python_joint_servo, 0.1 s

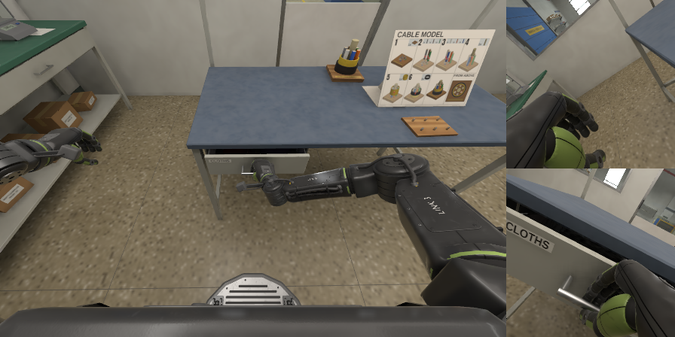R joints 69 21 -115 91 -5 -57 124, 542 -2 704, 35 26 -90, 93 2 37, 5, tips 15 40 124, 20 61 125, 4 59 124, -12 59 121, -28 60 110. L joints 73 97 -82 120 44 -40 56, 455 458 918, 30 5 -95, -94 -16 -30, 25, tips 15 -27 124, 21 -67 125, 4 -67 125, -13 -68 121, -27 -70 109. Torso joints 352. Base. Head 0 52. Camera 97 3 1313, 62 0 -79, 0 -100 0
right.servo_j([1.200, 0.358, -2.000, 1.583, -0.094, -0.991, 2.159])
right.gripper.move(0.005)
right.move_thumb(0.015, 0.040, 0.124)
right.move_index(0.020, 0.061, 0.125)
right.move_middle(0.004, 0.059, 0.124)
right.move_ring(-0.012, 0.059, 0.121)
right.move_little(-0.028, 0.060, 0.110)
left.servo_j([1.282, 1.700, -1.436, 2.089, 0.775, -0.695, 0.973])
left.gripper.move(0.025)
left.move_thumb(0.015, -0.027, 0.124)
left.move_index(0.021, -0.067, 0.125)
left.move_middle(0.004, -0.067, 0.125)
left.move_ring(-0.013, -0.068, 0.121)
left.move_little(-0.027, -0.070, 0.109)
torso.move(0.352)
base.move(0.000, 0.000, 0.000)
head.move(-0.002, 0.907)

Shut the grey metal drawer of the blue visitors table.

right.servo_j([1.202, 0.359, -1.996, 1.579, -0.093, -0.993, 2.158])
right.gripper.move(0.000)
right.move_thumb(0.015, 0.050, 0.120)
right.move_index(0.021, 0.058, 0.124)
right.move_ring(-0.013, 0.058, 0.121)
right.move_little(-0.029, 0.058, 0.109)
left.move_ring(-0.013, -0.067, 0.121)
head.move(-0.002, 0.905)
